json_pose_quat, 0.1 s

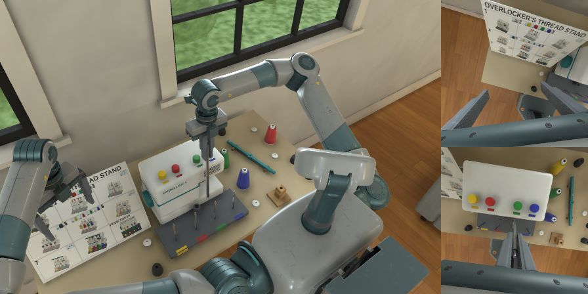R 505 18 363, -1 -1 -100, 0 -100 1, 11. L 482 480 398, 0 0 -100, 41 -91 0, 128. Base. Camera -146 424 1204, 56 -40 -72, -56 -83 3
{"right": {"position": [0.505, 0.018, 0.363], "rotation": [0.003, 1.000, 0.000, -0.003], "gripper": 0.011}, "left": {"position": [0.482, 0.480, 0.398], "rotation": [0.001, -0.977, -0.212, -0.003], "gripper": 0.128}, "base": [0.000, 0.000, 0.000]}

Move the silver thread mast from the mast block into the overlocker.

{"right": {"position": [0.513, 0.059, 0.341], "rotation": [-0.001, 1.000, 0.001, 0.000], "gripper": 0.000}, "left": {"rotation": [0.000, -0.977, -0.212, -0.003]}}
